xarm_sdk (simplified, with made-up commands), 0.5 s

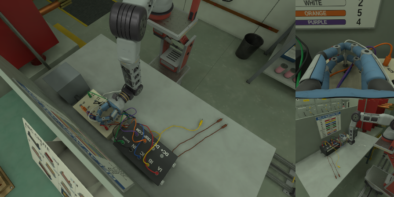R 821 172 119, 100 0 1, 0 -100 1, 0, tips 18 -4 145, 18 4 145, -18 12 144, -18 -9 144. Base. Camera 862 500 830, -36 -28 -89, -64 77 1
arm.set_servo_cartesian([821.4, 171.8, 119.3, 57.3, -89.0, 122.7])
arm.set_gripper_position(0)
arm.move_thumb(18.1, -4.5, 145.2)
arm.move_index(18.4, 4.3, 145.3)
arm.move_middle(-18.4, 11.5, 144.3)
arm.move_ring(-18.4, -9.3, 144.2)
base.move(0.0, 0.0, 0.0)

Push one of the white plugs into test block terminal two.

arm.set_servo_cartesian([819.5, 171.7, 104.8, 65.0, -89.2, 115.0])
arm.move_thumb(18.9, 27.8, 122.1)
arm.move_index(18.4, -39.2, 108.9)
arm.move_middle(-18.4, -30.4, 114.1)
arm.move_ring(-18.4, 31.7, 113.2)
